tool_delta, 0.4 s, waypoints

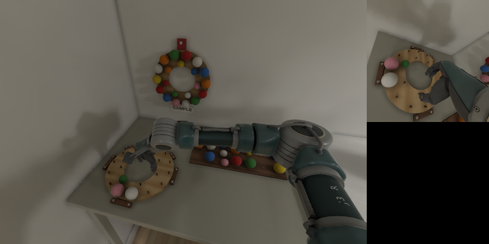R -133 462 382, 0 100 1, -70 -1 71, 52, tips 15 14 125, 23 80 126, 7 80 125, -10 39 65, -21 39 59. Base. Head -7 36. Camera 558, 0 58 81, 100 0 0

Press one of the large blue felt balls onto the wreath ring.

R374414500500500506501t500500500i500500500m500500500r500501501l500500500 B500500500
